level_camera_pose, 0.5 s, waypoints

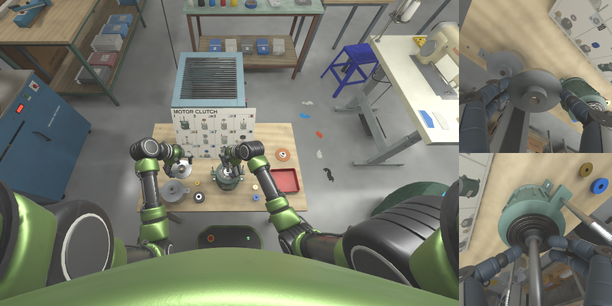R -7 835 330, -20 95 -22, 64 -4 -77, 36, tips 0 -28 130, 12 26 130, -12 26 131. L -219 777 320, 5 100 -7, 81 0 59, 74, tips 0 46 145, 12 -44 147, -12 -47 147. Base. Head 0 63. Camera 1714, 0 89 45, 100 0 0
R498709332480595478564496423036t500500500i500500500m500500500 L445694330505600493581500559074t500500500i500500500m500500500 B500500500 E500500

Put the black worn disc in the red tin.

R498711333480596479564496423037t500500499m500500499 L445694330505600493581500559059t500474496i500520498m500523498
